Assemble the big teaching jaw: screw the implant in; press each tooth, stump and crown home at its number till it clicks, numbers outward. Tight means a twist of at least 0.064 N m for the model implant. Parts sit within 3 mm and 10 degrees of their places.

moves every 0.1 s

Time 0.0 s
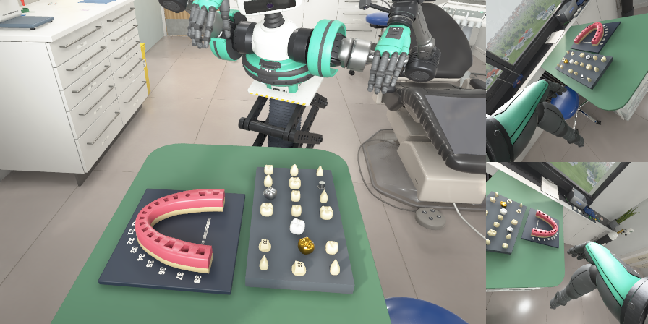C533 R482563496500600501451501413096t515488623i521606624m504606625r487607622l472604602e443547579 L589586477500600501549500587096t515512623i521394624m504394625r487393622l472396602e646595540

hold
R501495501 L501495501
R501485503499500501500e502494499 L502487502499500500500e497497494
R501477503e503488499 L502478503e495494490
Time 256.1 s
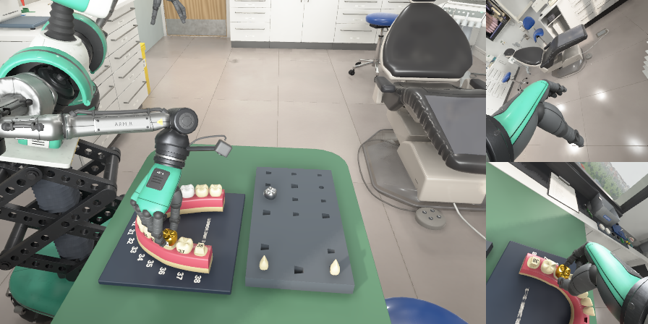C533 R463627379500600500460500408013t516528624i516566626m506545562r490543556l478541551e395563370 L427578619500600499403500477096t515512623i521394624m504394625r487393622l472396602e349592620

hold
R500504500
R500507500
R500508500
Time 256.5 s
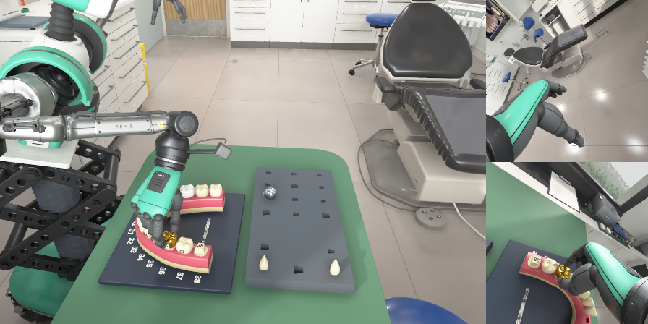C533 R463629379500600500460500408013t516528624i516566625m506545562r490543556l478541551e396563370 L427578619500600499403500477096t515512623i521394624m504394625r487393622l472396602e349592620

R500506500
R500506500
R500507499
R500507499
hold
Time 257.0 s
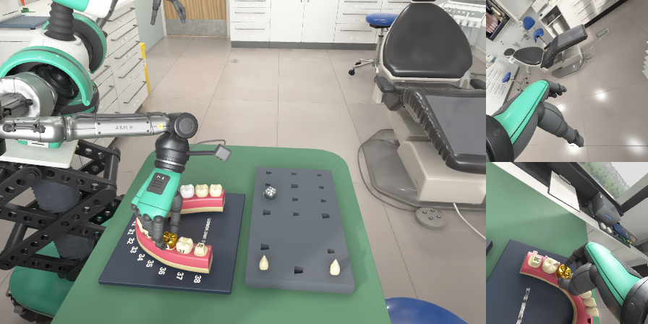C533 R462629379500600500460500408012t516528624i516565625m506545562r490543556l478541551e396563370 L427578619500600499403500477096t515512623i521394624m504394625r487393622l472396602e349592620

R500504500
R500501500
R500498500
R500496500
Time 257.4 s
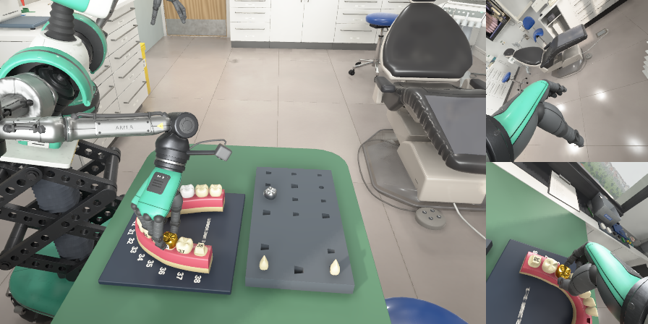C533 R462629379500600500460500408013t516527624i516565625m506545562r490543556l478541551e396563370 L427578619500600499403500477096t515512623i521394624m504394625r487393622l472396602e349592620

R500496500
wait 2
Rt500511497i500489497
Rt500501500i500499500
Rt500499500i500501500
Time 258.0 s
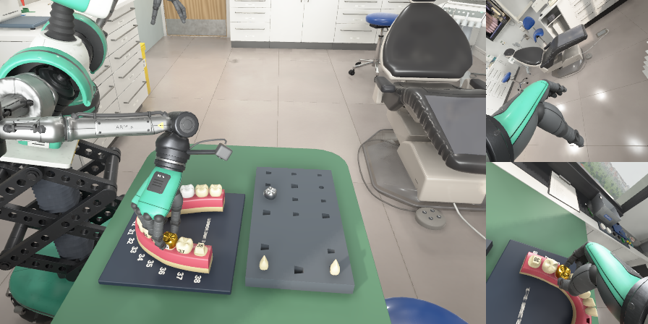C533 R463628379500600500460500408015t516526625i516567626m506545562r490543556l478541551e396563370 L428578619500600499403500477096t515512623i521394624m504394625r487393622l472396602e349592620

Rt501499500i501501500
Rt501499500i501502500
Rt500498500
Rt499494500i499506500m500499504r500498503l500499501
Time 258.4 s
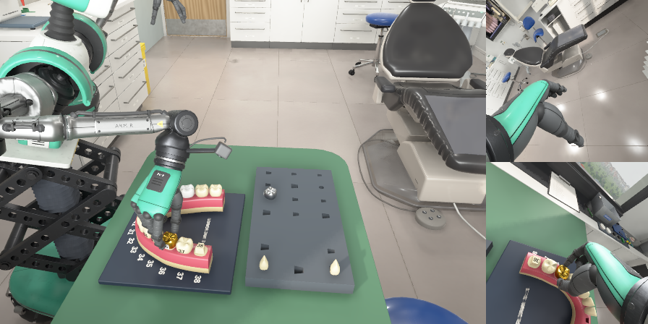C533 R463628379500600500460500408018t517524625i517569626m506545562r490543556l478541551e396563370 L427578619500600499403500477096t515512623i521394624m504394625r487393622l472396602e349592620

Rm500498507r500497504l500498505
Rm500499508r500498507
Rm500500506
Rm500500505r500500504l501500502
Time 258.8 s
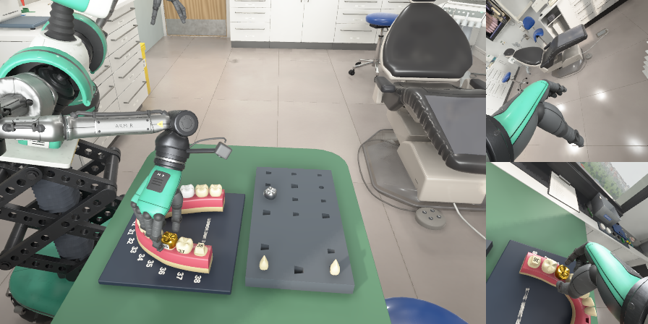C533 R463628379500600500460500408025t516519625i515574626m506544571r490540563l478539556e396563370 L427578619500600499403500477096t515512623i521394624m504394625r487393622l472396602e349592620

Rt499500500
R500496500r500500502l500500502
R500488500l500500502e498492502
R503481502499498500500e499488503
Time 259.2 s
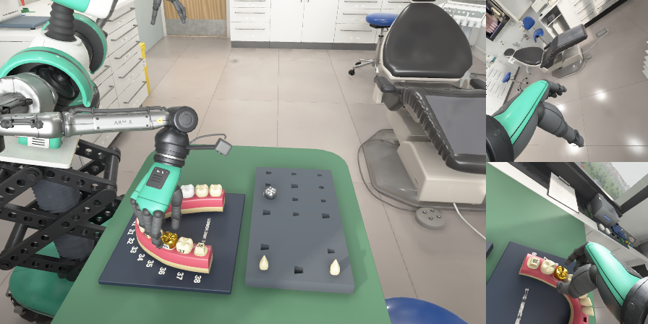C533 R463625379500600500461500408025t515519625i515574626m506543574r490540566l478539559e395562371 L427578619500600499403500478096t515512623i521394624m504394625r487393622l472396602e349592620

R507478507499493500500e502488504
R515481514500488500500e508493503
R522487519500484500500e515497503
R527494522500482500500e520500503
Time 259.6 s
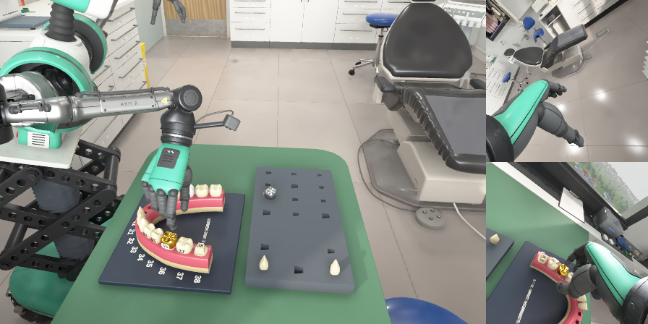C533 R470618385500600499478499403025t515519625i515574626m506543574r490540566l478539559e399559372 L427578619500600499403500477096t515512623i521394624m504394625r487393622l472396602e349592620

R528499524500481500500e521501504
R528500524501481500500e520498505
R528500525501480500500e519491508
R528499524500480499500e518480513
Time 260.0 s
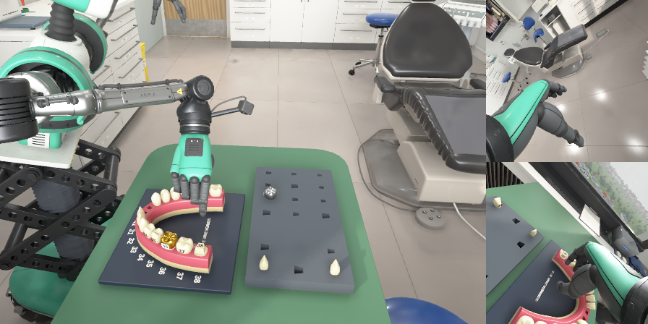C533 R481618395499600500505500400025t515519625i515574626m506543574r490540566l478539559e408558374 L427578619500600499403500477096t515512623i521394624m504394625r487393622l472396602e349592620

R528501525500480499500e519479515
R529501526500481499500
R528501525501481499500
R528503524501480500500
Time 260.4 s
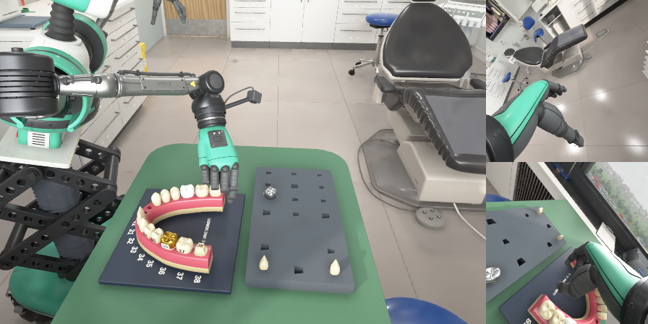C533 R492619405499600500531500405025t515519625i515574626m506543574r490540566l478539559e416551380 L427578619500600499403500477096t515512623i521394624m504394625r487393622l472396602e349592620

R528503524501480499500e516496510
R528504524500481499500e517497511
R527505524501481499500e516496512
R527506523501480499500
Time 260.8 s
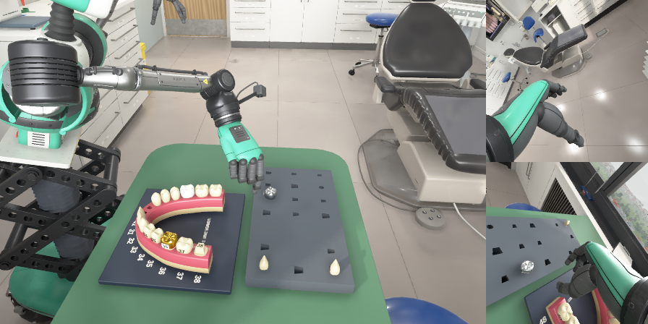C533 R503621415499600500556500417025t515519625i515574626m506543574r490540566l478539559e423548385 L427578619500600499403500477096t515512623i521394624m504394625r487393622l472396602e349592620

R528507523501480499500
R527509522500481499500
R525512521500482499500
R520513517500484499500
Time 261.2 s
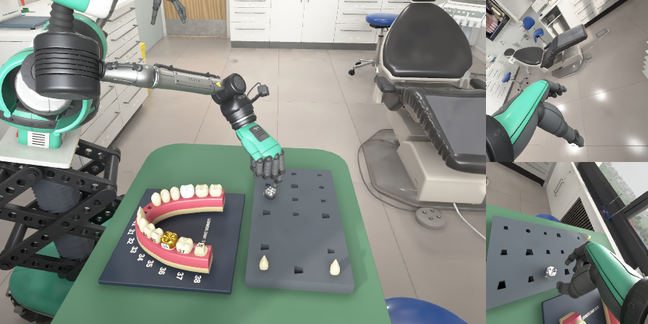C533 R514626424499600500575500434025t515519625i515574626m506543574r490540566l478539559e430547391 L427578619500600499403500477096t515512623i521394624m504394625r487393622l472396602e349592620

R513514511501488499500
R507510505501492499500
hold
hold
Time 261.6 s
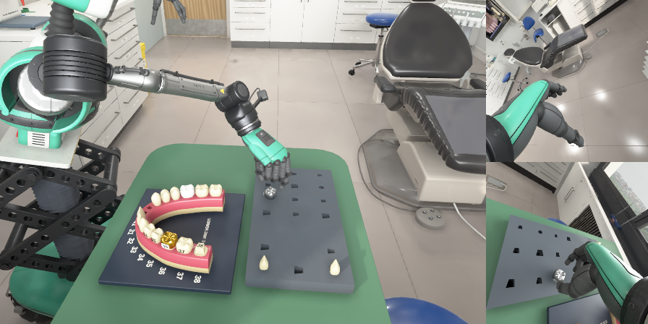C533 R517629426500600500581500442025t515519625i515574626m506543574r490540566l478539559e432549392 L427578619500600499403500477096t515512623i521394624m504394625r487393622l472396602e349592620

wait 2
R500500500
R500501500
R499504498500501500500
R499507496500503500500
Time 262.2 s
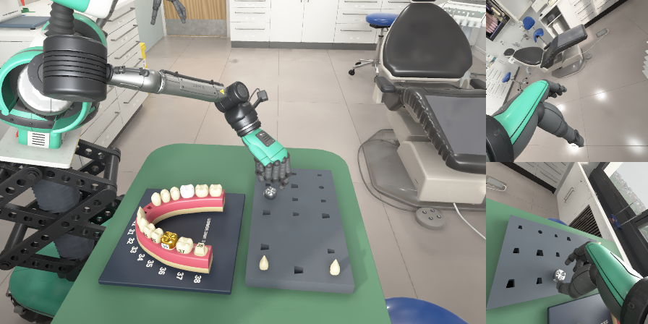C533 R516630425500600500581500441025t515519625i515574626m506543574r490540566l478539559e432549392 L427578619500600499403500477096t515512623i521394624m504394625r487393622l472396602e349592620

R499511497
R499513498
R499513499
R499510500
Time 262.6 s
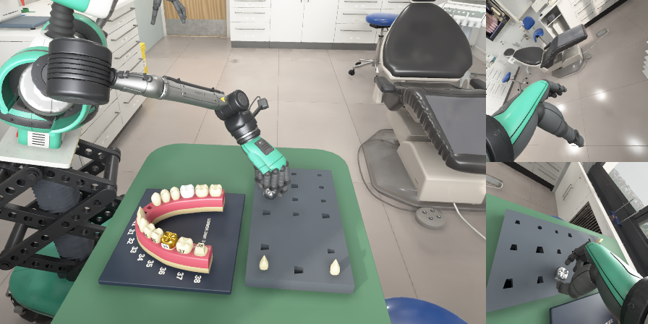C533 R516634424500600500580500440025t515519625i515574626m506543574r490540566l478539559e434550392 L427578619500600499403500477096t515512623i521394624m504394625r487393622l472396602e349592620

R500505500
hold
hold
Rt500504500i499496500
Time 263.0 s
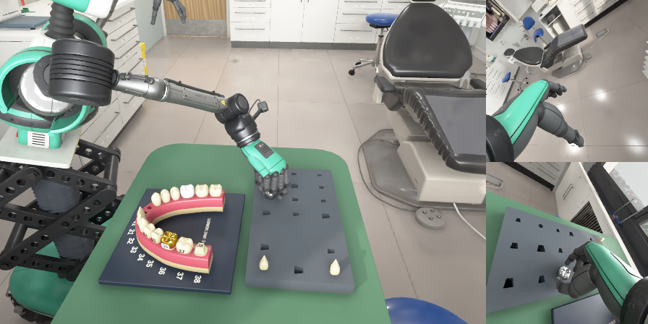C533 R516636424500600500580500440025t515519625i515574626m506543574r490540566l478539559e434551393 L427578619500600499403500477096t515512623i521394624m504394625r487393622l472396602e349592620

Rt500506500i499494500
Rt500506500i500493500
Rt500505500i500493500
Rt500505500i501493500
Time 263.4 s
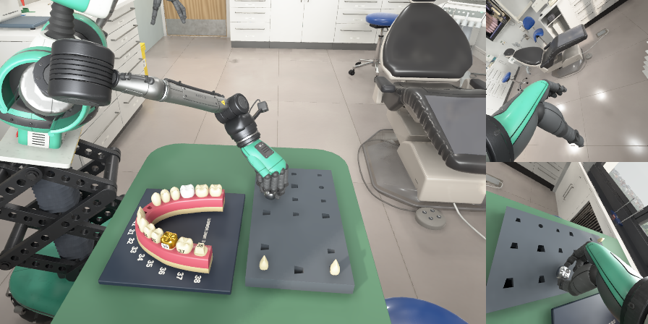C533 R516636424500600500580500440014t515526625i515566626m507543574r490540566l478539559e434551393 L427578619500600499403500477096t515512623i521394624m504394625r487393622l472396602e349592620

Rt500505500i501493500
Rt500505499i501493498
Rt501513496i502486495m500500498r500500498l501500498
Rt502520493i503480492m500500497r500500497
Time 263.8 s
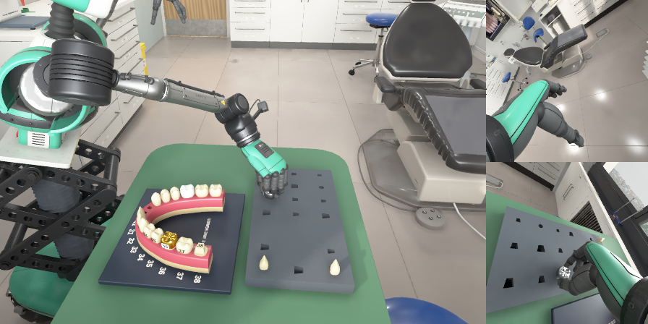C533 R516636424500600500580500440012t515526625i516564626m507543573r490540565l479539559e434551393 L427578619500600499403500477096t515512623i521394624m504394625r487393622l472396602e349592620

Rt502522493m500500497r500500497l501500497
R500498500t502522493i503480493m500500497r500500497
R500492500500497500500m500500497r500500497l500500498
R499485499500493500500m500500497r500500497l500500498
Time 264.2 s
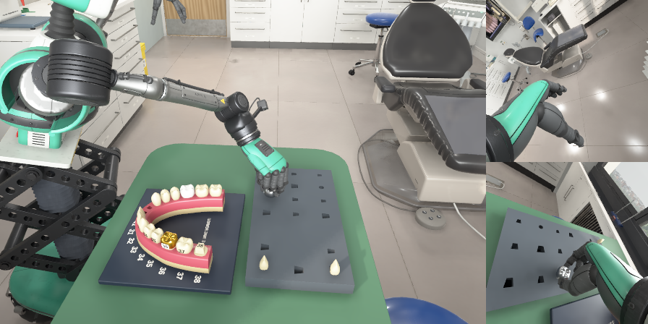C533 R516635424500600500580500441011t515527624i516563625m507544569r490540561l479539555e433551392 L427578619500600499403500477096t515512623i521394624m504394625r487393622l472396602e349592620

R497481496500487500500
R495479494500483500500m500500497r500501497l500501498
R494479491500481500500
R492480489500481501500t503521494m500500497r500501498l500501498
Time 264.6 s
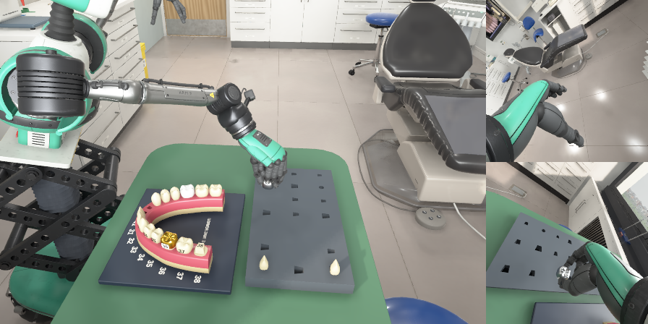C533 R514626422500600500593500462011t515527624i516564625m507544566r490541558l479540553e425553384 L427578619500600499403500478096t515512623i521394624m504394625r487393622l472396602e349592620

R490483487500481501500
R489485485500481500500m500501498r499501498l500501499
R488488484500481500500
R489490484500481501500
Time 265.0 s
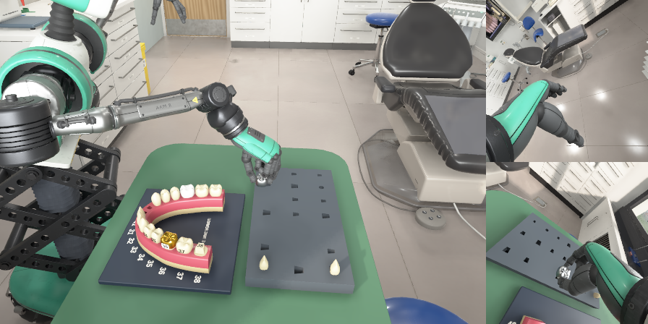C533 R510620416500600500599500488012t515527624i516564625m507545563r490542556l478542551e413566374 L427578619500600499403500478096t515512623i521394624m504394625r487393622l472396602e349592620

R488492485500481501500e488592493
R487494485500480501500e492587503
R485497481499481501500
R486496480499481500500
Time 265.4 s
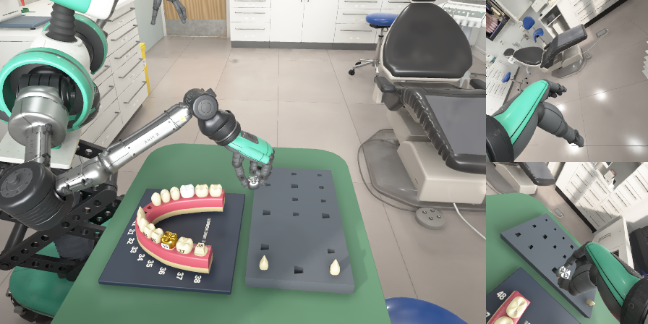C533 R505618410500600501599500512012t516527624i516564625m507545563r490542556l478542551e409598374 L428578619500600499403500477096t515512623i521394624m504394625r487393622l472396602e349593620

R485498479499481500500
R485500479500480501500
R486500480500480501500
R487499480500480501500
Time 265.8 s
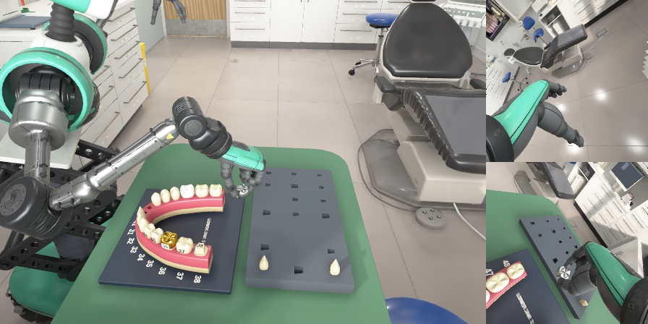C533 R499618401500600501591499542012t516527624i516564625m507545563r490542556l478542551e405607375 L427578619500600499403500477096t515512623i521394624m504394625r487393622l472396602e349592620

R486500481499481501500
R486500481499481500500
R486500481500480500500e496497498
R486499480500480501500e497492496
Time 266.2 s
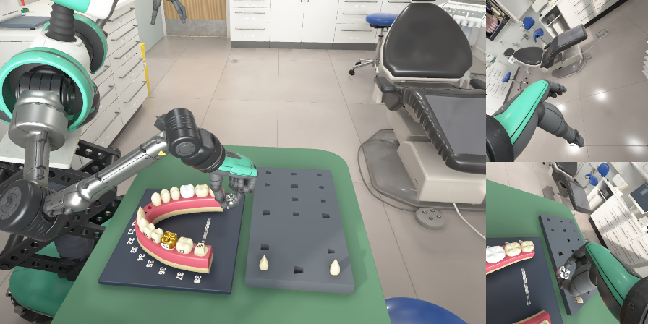C533 R493618393501600500576499565012t516527624i516564625m507545563r490542556l478542551e403608376 L427578619500600499403500477096t515512623i521394624m504394625r487393622l472396602e349592620

R486499480500481501500e499492497
R486499481500481501500
R487499481500481500500
R486501481500480500500
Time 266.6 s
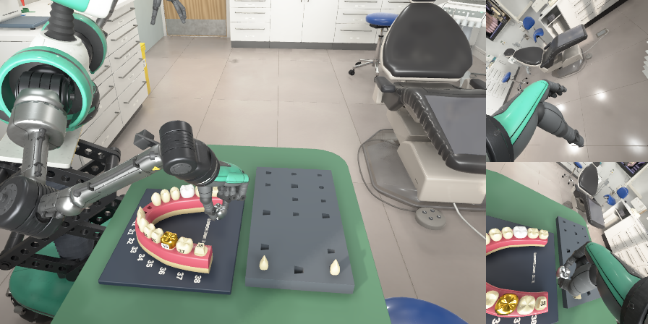C533 R488618386500600500558499581012t516527624i516564625m507545563r490542556l478542551e403606375 L427578619500600499403500477096t515512623i521394624m504394625r487393622l472396602e349592620

R486502481500480501500
R486502481500481501500
R487504481500481501500e501487496
R487507482499481500500e499483494
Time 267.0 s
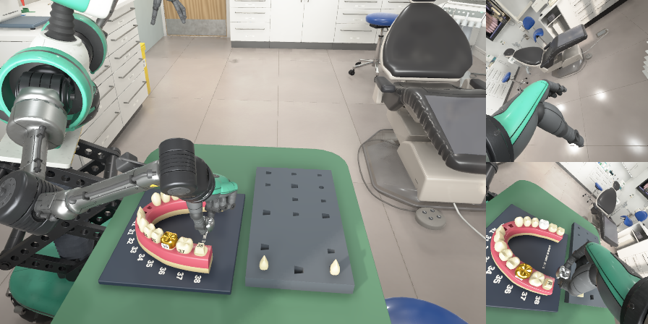C533 R481619377500600501531499595012t516527624i516564625m507545563r490542556l478542551e405602374 L427578619500600499403500477096t515512623i521394624m504394625r487393622l472396602e349592620

R491510487499484500500e498485495
R495512492500489500500e499490497
R497510497500494501500e499494498
R499504499e499497499
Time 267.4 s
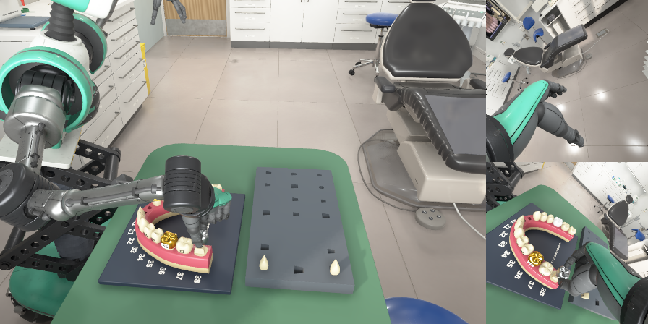C533 R479623374500600500517500599012t516527624i516564625m507545563r490542556l478542551e404598372 L427578619500600499403500477096t515512623i521394624m504394625r487393622l472396602e349592620

hold
hold
R499501499500502500500
R498504497
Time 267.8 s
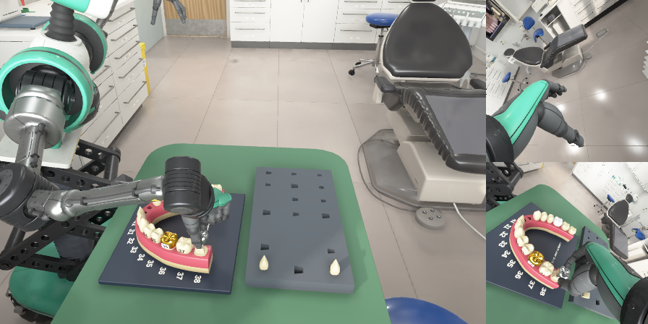C533 R479623374500600500518500598012t516527624i516564625m507545563r490542556l478542551e404598372 L427578619500600499403500477096t515512623i521394624m504394625r487393622l472396602e349592620

R498506498
R499506499
R500506500
R500505500
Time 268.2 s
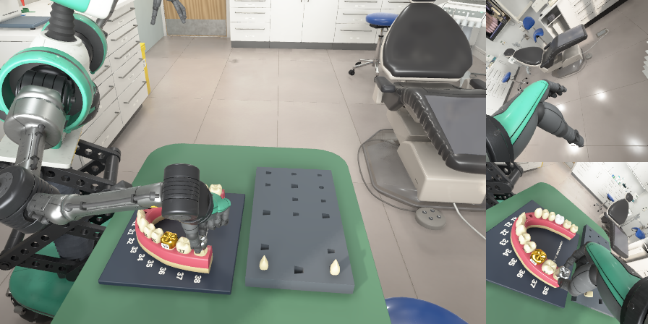C533 R479626374500600500519500598012t516527624i516564625m507545563r490542556l478542551e403599372 L427578619500600499403500477096t515512623i521394624m504394625r487393622l472396602e349592620

hold
hold
hold
R500503500
R500507500
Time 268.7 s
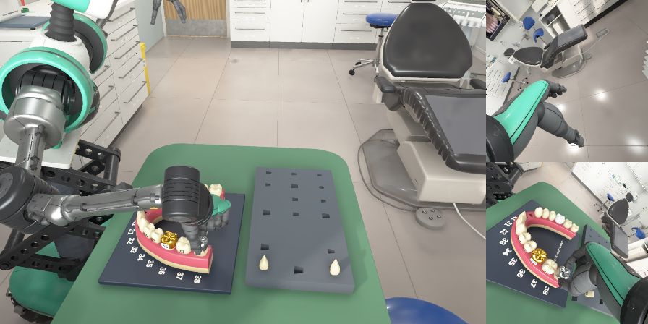C533 R479627374500600500519500598012t516527624i516564625m507545563r490542556l478542551e403600373 L427578619500600499403500477096t515512623i521394624m504394625r487393622l472396602e349592620

R500508500500501500500
R500506500
R499505500
R499506500
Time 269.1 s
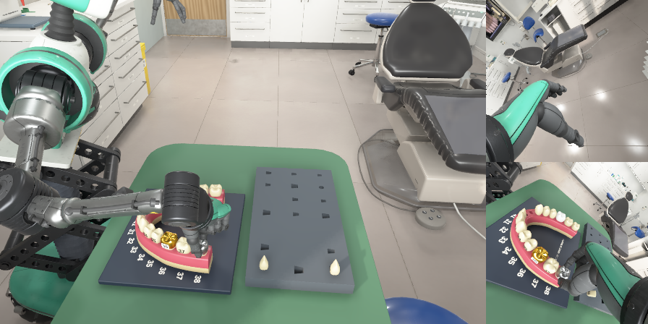C533 R479629374500600500520500598012t515527624i516563625m507545563r490542556l478542551e402601373 L427578619500600499403500477096t515512623i521394624m504394625r487393622l472396602e349592620

R500506500
hold
R500503500
R500500500
R500497500
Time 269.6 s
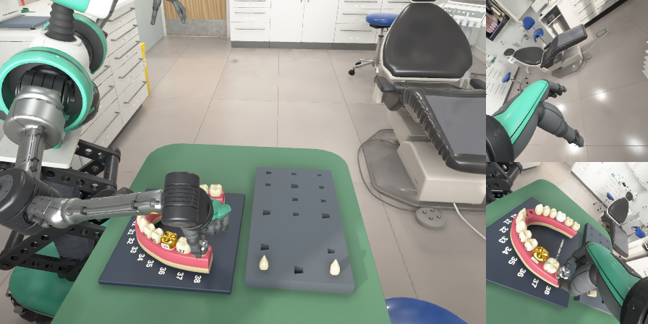C533 R479629374500600500520500598012t516527624i516563625m507545563r490542556l478542551e402601373 L427578619500600499403500477096t515512623i521394624m504394625r487393622l472396602e349592620

R499495500
R499495501
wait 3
Rt501512497i501490497r500501500
Rt500501500i500500501r500500499
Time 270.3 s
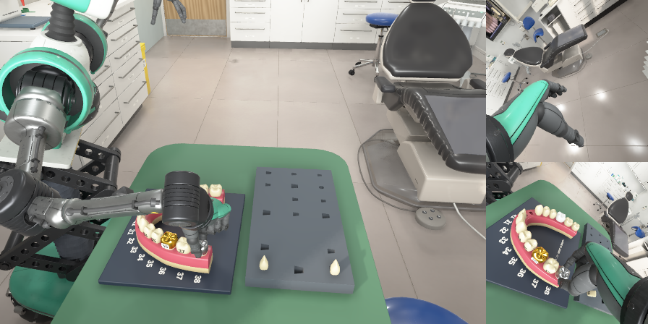C533 R479629374500600500520500598012t515527625i516563626m507545563r490542556l478542551e402601373 L428578619500600499403500477096t515512623i521394624m504394625r487393622l472396602e349592620

Rt500499500i500501500r500499500
R500496500t500499500i500501500r500499500
Rt500499499i500502499
Rt500498500i500503500r500501500
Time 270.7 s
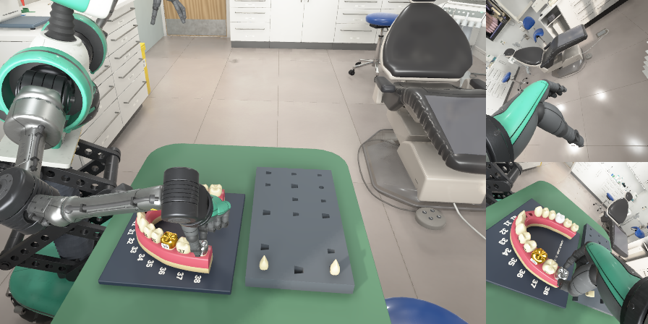C533 R479628374500600500520500598015t515525625i515565626m507545563r490541556l478542551e403600373 L427578619500600499403500477096t515512623i521394624m504394625r487393622l472396602e349592620

hold
Rt500499500i500502500m500499504r500500503l500499501
R499496500t500501500m500500506l501497503
R499488500m500500506r500499507l501498505
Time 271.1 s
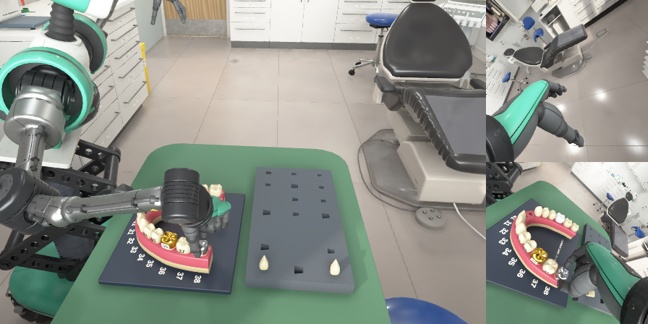C533 R479627374500600500520500598018t515523625i515568626m507544567r490541559l478540553e403600373 L427578619500600499403500477096t515512623i521394624m504394625r487393622l472396602e349592620

R504481500500503500500t500502500m499500506l500499503
R511478499500508500500m499499504r500499504l500500502
R519482498500513500500m500499503r500500502l500500502
R526489498500517500500m500500502r500500502
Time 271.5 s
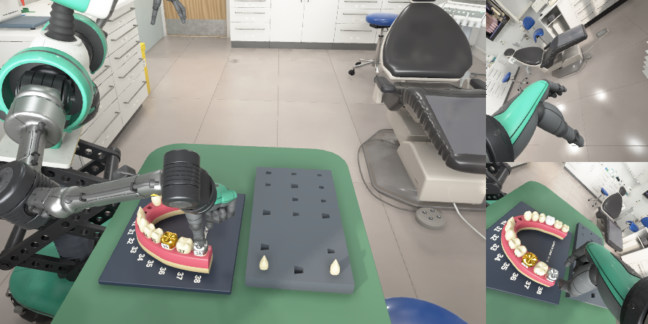C533 R482620373500600500527500596016t515525625i515569626m506543572r490540564l478539556e405596372 L427578619500600499403500477096t515512623i521394624m504394625r487393622l472396602e349592620

R531495497500520500500l501500502
R532498497500521499500
R532499497499521499500l500500502
R533500497500520499500l500500501
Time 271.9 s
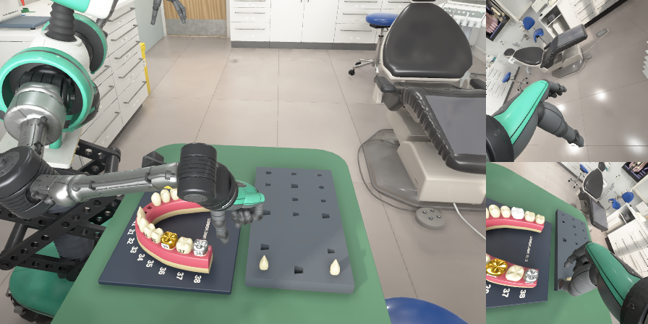C533 R496618372499600500555500584016t515525625i515569626m506543574r490540566l479539559e408588372 L427578619500600499403500477096t515512623i521394624m504394625r487393622l472396602e349592620

R533500497500520499500
R533501496500521499500
R533502497499521499500
R534502497499520499500
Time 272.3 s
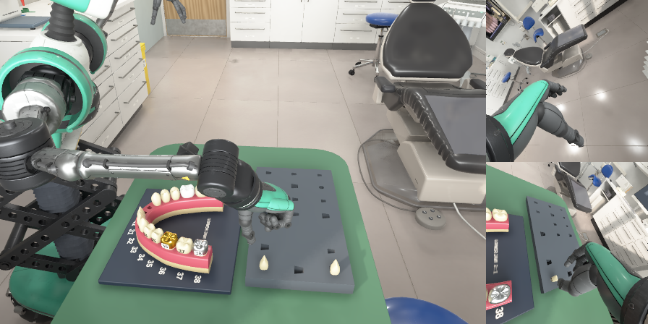C533 R509619371499600500576501565016t515525625i515569626m506543574r490540566l479539559e413574373 L427578619500600499403500477096t515512623i521394624m504394625r487393622l472396602e349592620

R534503497500520499500
R534504497500521499500
R533505497500521499500
R533505497500520499500
